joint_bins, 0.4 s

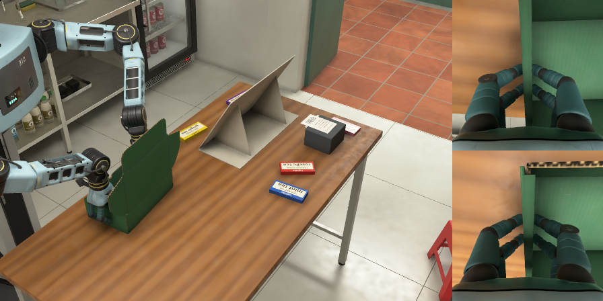R joints 77 40 -104 101 75 -71 -13, 437 -147 815, 0 0 -100, 21 98 0, 7, tips 19 -11 130, 19 13 129, -19 13 129, -19 -10 129. L joints 86 29 -115 96 -107 58 -31, 484 96 817, 17 -4 -98, -25 -97 0, 3, tips 19 9 128, 19 -9 129, -19 -8 128, -19 11 126. Torso joints 715. Base. Camera 1140 -1170 1984, -23 76 -61, 96 29 0

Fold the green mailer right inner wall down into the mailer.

128 127 129 127 128 127 131 11 128 128 128 128 128 128 128 128 128 128 128 128 127 127 129 123 131 127 118 0 128 128 129 128 127 129 128 128 129 128 127 127 128 128 128 128
